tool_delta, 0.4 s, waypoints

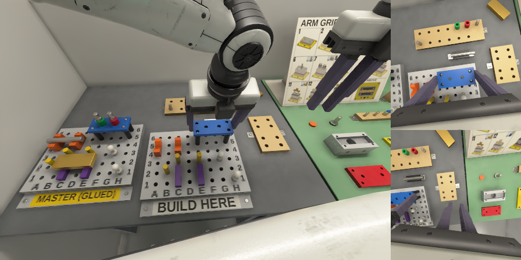R 292 223 257, 0 100 0, 98 0 -19, 23. L 50 316 271, -2 96 27, 100 0 7, 113. Base. Head -12 51. Camera 1255, 0 78 63, 100 0 0

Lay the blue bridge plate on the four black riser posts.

R500500500500500500500 L497500507500500500490 B500500500 E499499
